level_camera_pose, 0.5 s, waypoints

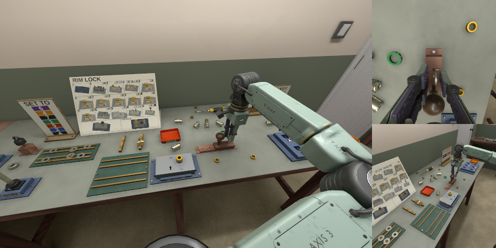R 201 417 447, 0 100 0, 16 0 -99, 21. Base. Camera 491, 0 61 79, 100 0 0
R550604362500600500516500401021 B500500500

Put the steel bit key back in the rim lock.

R550605362500600500516500401000
